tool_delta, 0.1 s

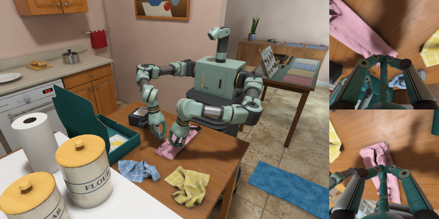R -31 638 818, 19 97 -15, -11 17 98, 0, tips 0 -7 147, 4 5 146, -9 3 147. L 47 639 761, -19 97 14, 58 23 -78, 0, tips 0 7 147, 7 -4 147, -6 -4 148. Base. Camera 710, -1 50 87, 100 1 0

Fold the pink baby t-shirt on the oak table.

R502499503499502504531t500480500i521509501m484511500 L499501504498500497528t500518500i517491500m483490500 B500500500
